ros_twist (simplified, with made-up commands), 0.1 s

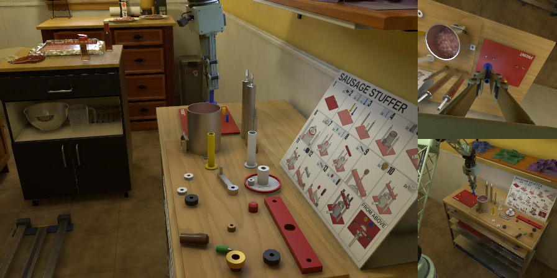R 857 238 1043, 11 1 -99, -15 99 0, 13. Base. Camera 656 -946 1378, 14 90 -41, 99 -16 -1

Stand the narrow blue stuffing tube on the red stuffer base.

twist: {linear: {x: 0.162, y: 0.125, z: -0.084}, angular: {x: 0.03, y: -0.08, z: 0.31}}
gripper: {position: 0.010}
cmd_vel: {linear: {x: 0.000, y: 0.000}, angular: {z: 0.00}}
